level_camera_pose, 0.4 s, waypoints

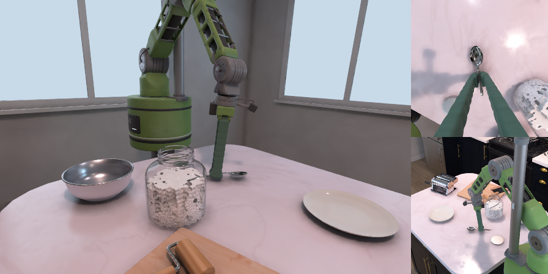R 43 295 682, -9 100 0, 1 0 -100, 5. Camera 324, 1 26 97, 100 -2 0
R511574420491600500501500400005

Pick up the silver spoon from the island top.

R511575421491600500501500400000
